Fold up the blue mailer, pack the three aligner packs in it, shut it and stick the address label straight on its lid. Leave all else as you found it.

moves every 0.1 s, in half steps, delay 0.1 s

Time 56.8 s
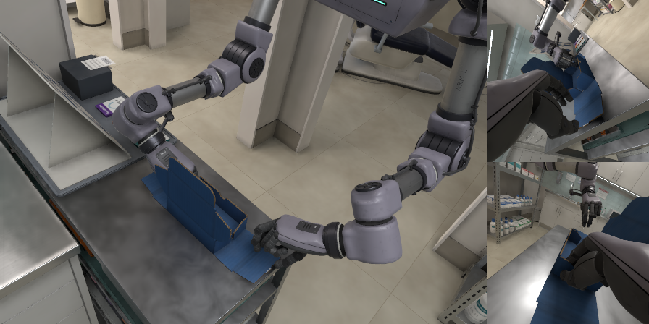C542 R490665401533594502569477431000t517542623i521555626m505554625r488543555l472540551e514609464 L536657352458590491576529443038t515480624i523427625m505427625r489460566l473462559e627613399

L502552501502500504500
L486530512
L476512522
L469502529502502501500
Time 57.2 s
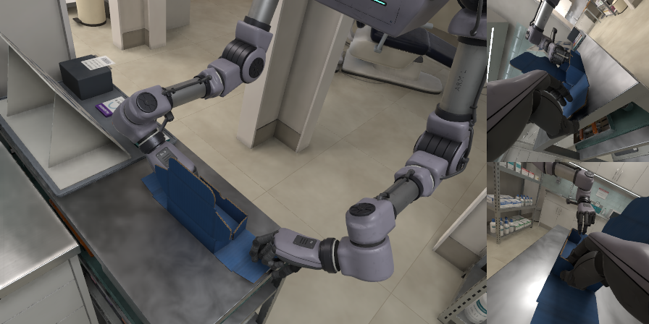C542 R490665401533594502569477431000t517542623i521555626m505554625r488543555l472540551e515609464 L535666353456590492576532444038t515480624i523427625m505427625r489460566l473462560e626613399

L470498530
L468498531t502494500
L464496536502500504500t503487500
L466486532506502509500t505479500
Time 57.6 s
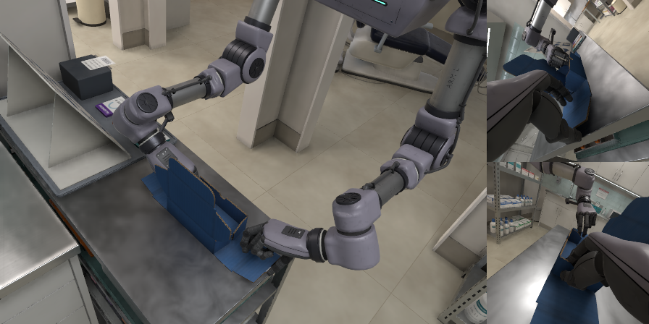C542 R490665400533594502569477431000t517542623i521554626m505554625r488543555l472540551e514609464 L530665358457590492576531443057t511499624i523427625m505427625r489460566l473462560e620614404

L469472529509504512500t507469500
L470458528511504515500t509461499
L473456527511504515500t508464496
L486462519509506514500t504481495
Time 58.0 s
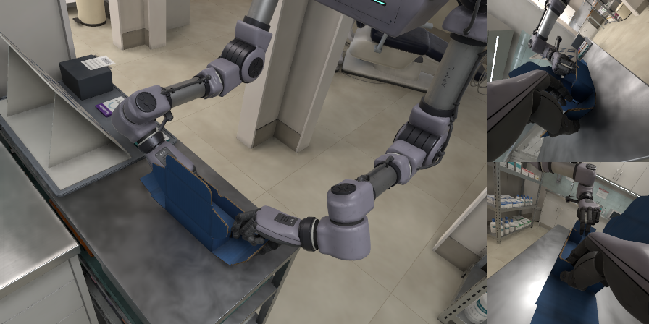C542 R489665401533594502569478431000t516541623i521553625m505554625r488543555l472540551e514609464 L524659363450587497572540443034t516476624i523427625m505427625r489460566l473462560e617615407

L483468520508506513500
R508518503 L476486527507504510500t501495499
L472502529505502506500t500499500
L473510527t500501500r500501501
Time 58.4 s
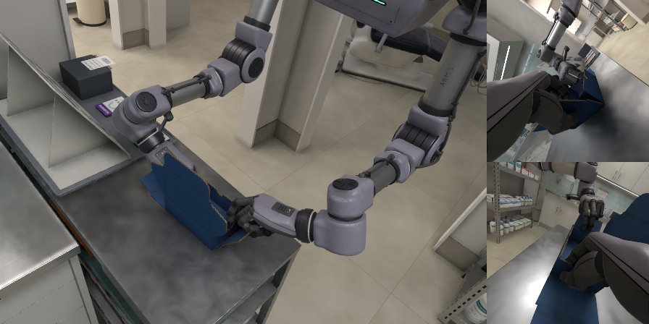C542 R490665401533594502569478431000t516540624i521553625m505554625r488543555l472540551e514609464 L520654368444582503567548443025t518467622i523427625m505427625r489459566l473462560e617615407

L480508520t500502500
L498494506t499503501
L512480494t499504501
L515482489t499503501
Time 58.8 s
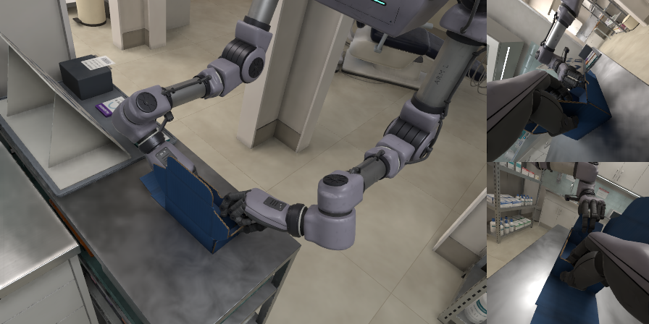C542 R490665401533595502569478431000t516540623i521553625m505554625r488543555l472540551e515609464 L517654370443582504566549443032t516474624i523427625m505427625r489460567l473462560e612615411

L506490495t499502500
Lt499501500
Lt499501500r500500499
hold
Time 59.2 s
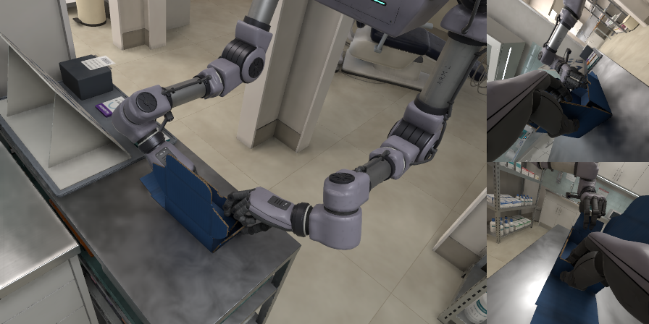C542 R490665401533595502569478431000t516540623i521553625m505554625r488543555l472540551e515609464 L518652369443582504566549443037t515479624i523427625m505427625r489460567l473462560e614615410

L505498496499500502500
L521478481496494505500
L540460462494490508500
L557462450492488507500
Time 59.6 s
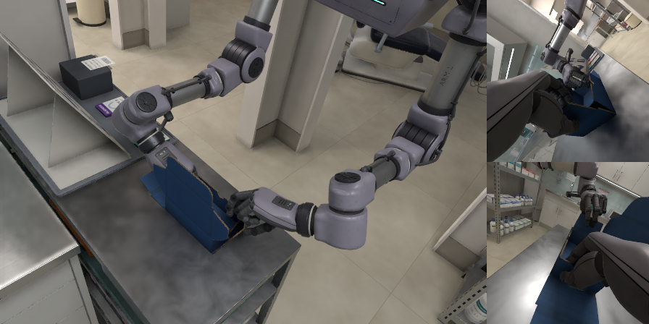C542 R490665400533595502569478431000t516540623i521553625m505554625r488543555l472540551e515609464 L520649367441581501566549444037t515479624i523427625m505427625r489460566l473462560e617615409

L563476445494488505500
L569496444495490504500t500501500
L566512444494492501500t500501500
L551534458494494498500
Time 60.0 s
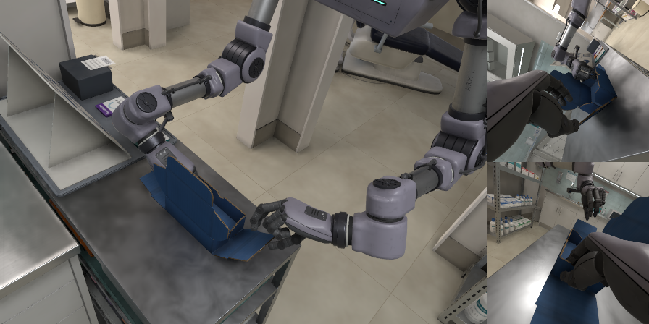C542 R490665400533595502569478431000t516540623i521553625m505554625r488543555l472540551e515609464 L533645355439579493569549447037t515479624i523427625m505427625r489460566l473462560e635611399

L532550474497496498500
L507550498499496502500
L488540513501498506500
L472522529503500510500
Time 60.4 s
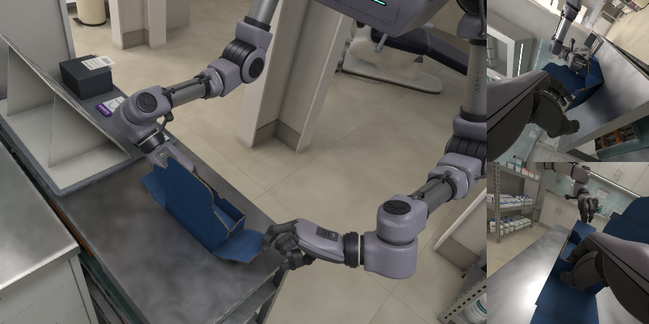C542 R490665400533595502569478431000t516540623i521553625m505554625r488543555l472540551e515609464 L537654351439578490570548448038t515480624i523427625m505427625r489460566l473462560e640608394

L465506534503500512500
L461492536505502511500
L461486536504506508500
L460482535504512505500
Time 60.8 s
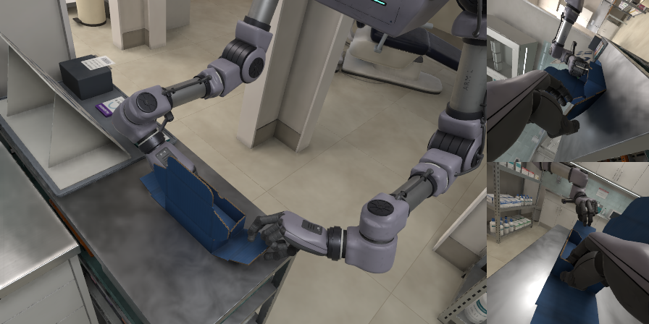C542 R490665400533595502569478431000t516540623i521553625m505554625r488543555l472540551e515609464 L530655358433574493566555449038t515480624i523427625m505427625r489460566l473462560e634611400

L460488535505514504500
L458498534508520503500
L456506532507526500500t500499500
L460514528504526488500
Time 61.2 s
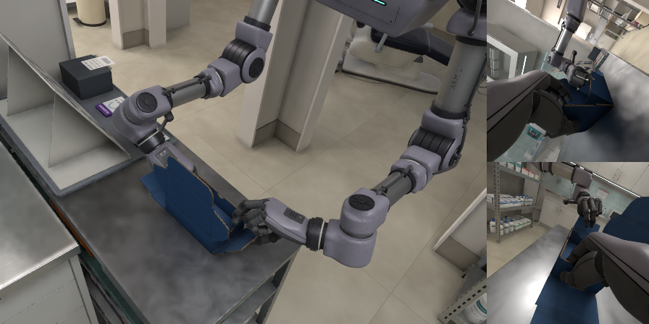C542 R490665400533595502569478431000t516540623i521553625m505554625r488543555l472540551e515609464 L521653365430572504558559444038t515480624i523427625m505427625r489460566l473462560e624614403

L465520524502524477500
L471524519498520469500
L481526513493514465500t501498500r500500503
L490530510490504463500r500501505
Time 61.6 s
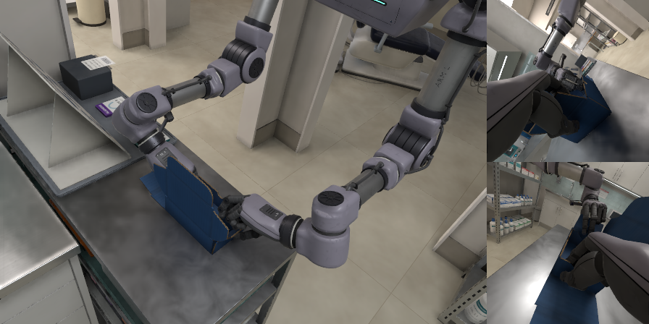C542 R490665400533595502569478431000t516540623i521553625m505554625r488543555l472540551e515609464 L515657370444582513557549434038t515480624i523427625m505427625r489460563l473462560e609615403

L498524503487498463500r500500502
L504518501488496469500
L506510499489498475500
L507510500491496478500t500497500
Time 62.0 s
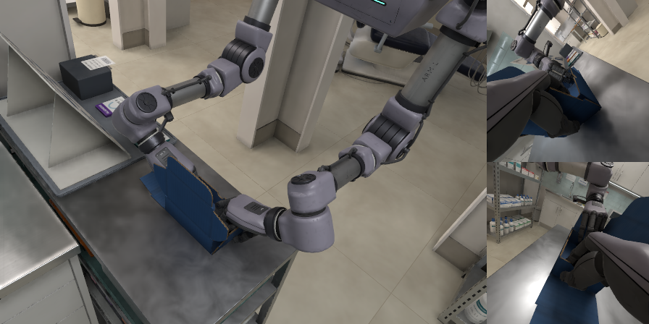C542 R490665400533595502569478431000t516541623i521553625m505554625r488543555l472540551e515609464 L515661370464593506566529431038t515480625i523427625m505427625r489460566l473462560e598614408

L506512499491496481500l500501500
L504516501491494486500
L503518502491492488500
L504520505
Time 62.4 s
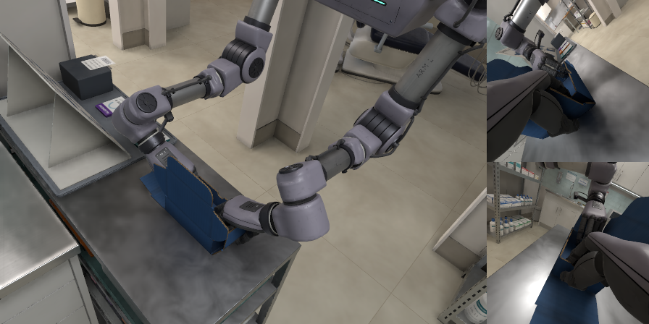C542 R490665400533595502569478431000t516540623i521553625m505554625r488543555l472540551e515609464 L516664370476597498571517431036t515478625i523427625m505427625r489460566l473462559e593614412

L502520507t500499499
L502518507
L501514506
Ll500502501
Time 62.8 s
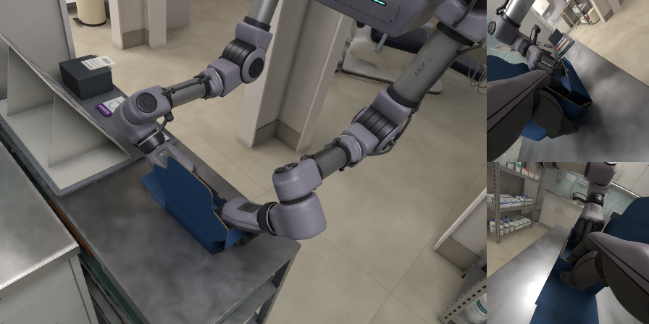C542 R490665400533595502569478431000t516540623i521553625m505554625r488543555l472540551e515609464 L516666370478597497572514432037t515479624i523427625m505427625r489460566l473462559e592613414

Lt501499500
Ll500502501
Lt501499501
L502504504500496503500l500502501
L503496502501490513500
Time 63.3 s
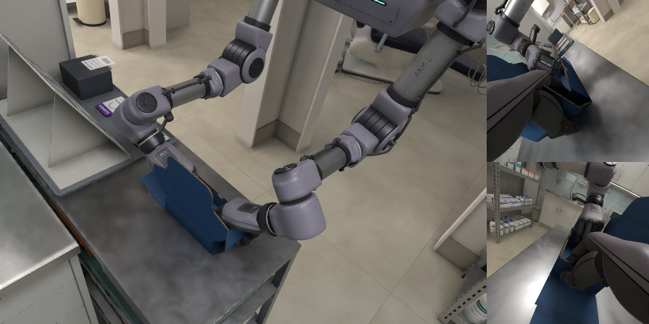C542 R490665400533595502569478431000t516540623i521553625m505554625r488543555l472540551e515609464 L516666370478597497572514432039t515480624i523427625m505427625r489460566l473462559e592613414

L506486499501484526500l500502501
L505480496504482532500
L505474494502482534500t500497500
L501470496508488533500
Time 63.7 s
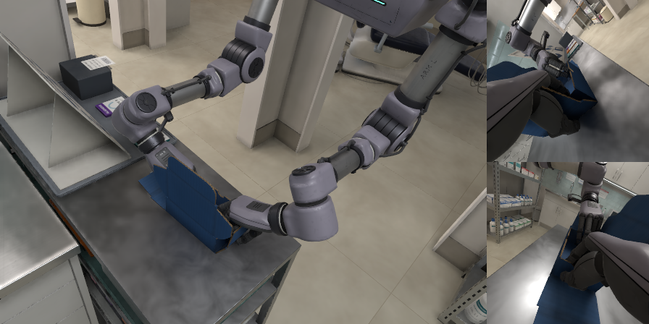C542 R489665400533594502569478431000t516541623i521553625m505554625r488543555l472540551e514609464 L516663370462593497573528437038t516480625i523427625m505427625r489460566l473461562e599615415

L499470502512494531500
L498474503512500524500
L498480503511500518500t499496499
L504480498l500502498
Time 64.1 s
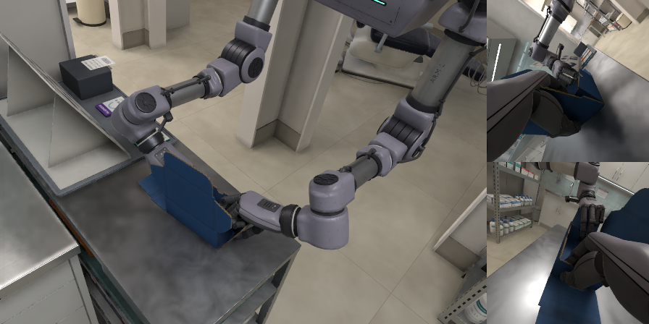C542 R489665400533594502569478431000t515540623i521552625m505554625r488543555l472540551e514609464 L515657370446584503566545440041t516483625i523427625m505427625r489460566l473462562e608615412

L512474491504498505500t498493499l500502497
L521464481499496504500t498493499
L534456468498492506500t498494499
L544452460495488506500l500501498
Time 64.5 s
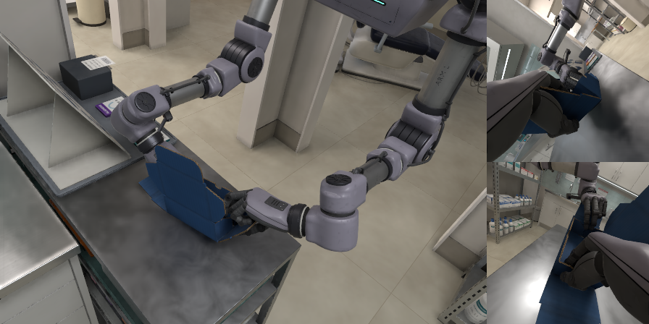C542 R489665400533594502569477431000t515540624i521553625m505554625r488543555l472540550e514609464 L517651368442581504565549441036t514478624i523427625m505427625r489460566l473463560e613615408

Rm500495498 L545452459494486508500t500498500
L529468474496490505500t501500500
L512490494t501503501l500499501
hold
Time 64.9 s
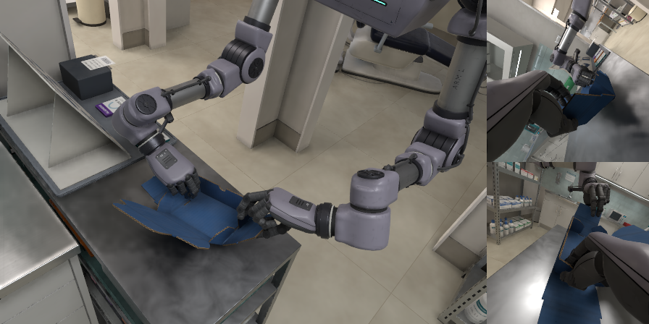C542 R490665400534594503569477431000t516540624i521554626m505553625r488543555l472540551e514609463 L524643361438579497567550444034t514476624i523427625m505427625r489460566l473464558e625614403

hold
Rt500510496i499489496m500496498 L502502501t500501500
hold
L500502503
L502502504
hold
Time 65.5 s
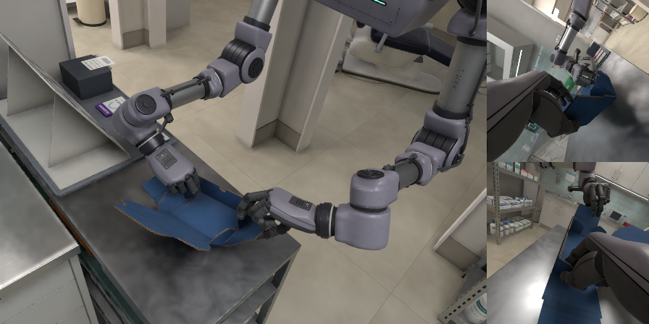C542 R490666400534594503569477431000t516541623i521554626m505553624r488543555l472540551e514608463 L524643361438579497567550445037t515479625i523427625m505427625r489460566l473463559e626613403

hold
hold
R504510508 L500508503500498500500t500497500i500503500m500503500
R502506507 L502516501t501493499i500504499m500503499r500500499
R502504507 L503522502t500498500i500501500m500501500
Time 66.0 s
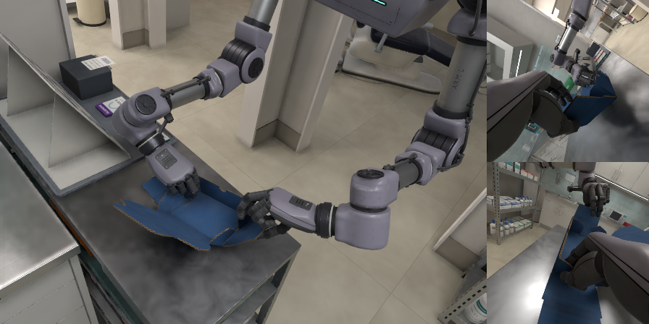C542 R490665400534594503569477431000t516541623i521554626m505553624r488543555l472540551e514608463 L524643361438579496567550445036t515479625i523427625m505427625r489460566l473463559e626614404

L503522500t500497500i500501500m500501500
Rt499511496m500498499 L503528500t501491498i500505499m500505499r500500498l500499498
L501532498500498500500t500501500i500501500m500501500r500500501l500499500
L504536498r500500501l500500501
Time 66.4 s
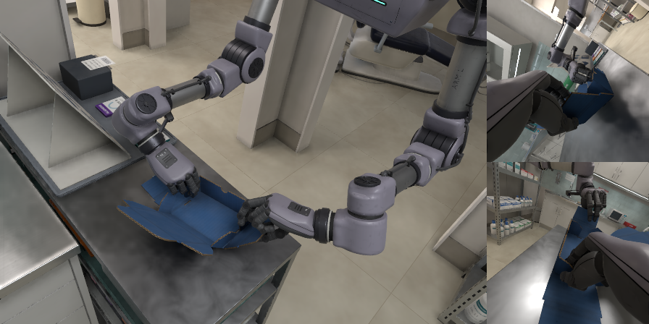C542 R490665400534594503568478431000t516540623i521554626m505552624r488543555l472540551e514609464 L525648361438579496567550445027t515473624i522431625m505431625r489460565l473463559e626614404

R502504504 L505534496
R504504505496500502500 L510522493
R504504505492500507500 L516508485500500497500
R505502506487498511500 L527488477
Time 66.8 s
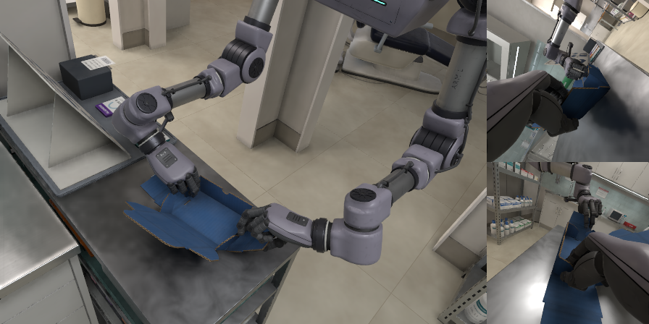C542 R490665401534594503569478431000t515540623i521554626m505553624r488543555l472540551e515609464 L526654360438579496567550446031t515476624i522431625m505430625r489460566l473463560e626614403

R507500508485498514500 L531472471498500496500
R510498510480500517500 L522460477492502494500
R510498510477500521500 L505454486486506492500
R509500512479500519500 L478460503480510493500
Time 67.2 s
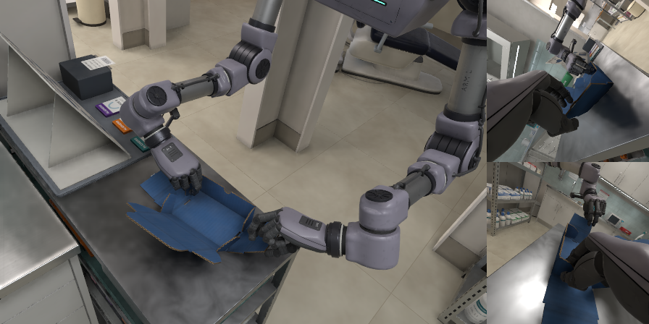C542 R491664401524597493571477433000t515540623i521554626m505554625r488543555l472540551e520611469 L531650355441580494569546444031t515476624i522430625m505430625r489460566l473463560e631611398

R507502508484498515500 L455474514476510492500
R504502508490498510500 L432494525473510493500
L420514528473508493500
R500504503 L412526532473508493500
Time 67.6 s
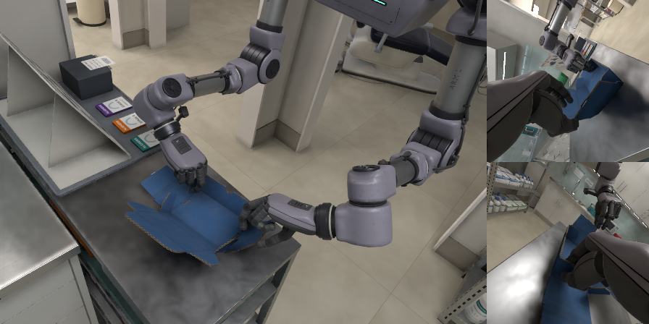C542 R492663402514597482574478436000t515541623i521553626m505554625r488543555l472540551e527613473 L523644356444582485567533433031t515477624i522430625m505430625r489460566l473463560e619614404

L416526530476506492500t500499500
L446516520485504494500
hold
R503504500498500499500 L503502500
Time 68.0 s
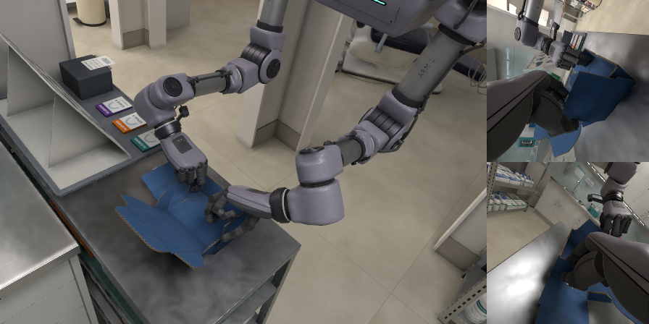C542 R492663402513597482574478436000t515541623i521553626m505554625r488543555l472540551e527613474 L508648362447581474564519426032t515477624i523430625m505430625r489460566l473463560e597614416

R502504501 Lt501498500
hold
hold
hold
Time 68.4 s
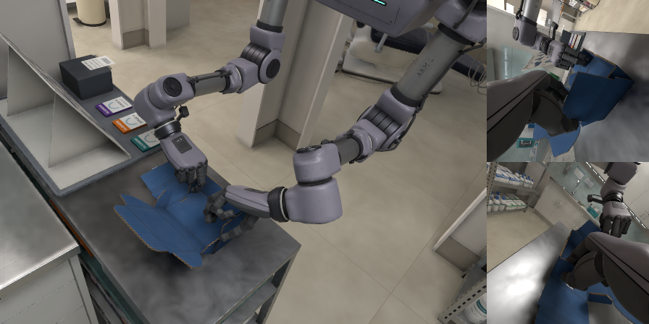C542 R492663402513597481574477436000t514541623i521553626m505555625r488543555l472540551e527613474 L508649362447581474565518426031t515477625i523430625m505430625r489460566l473463560e596614417

Rt502510496i499489495m500495498 L500500500
L498500499
hold
L500500500
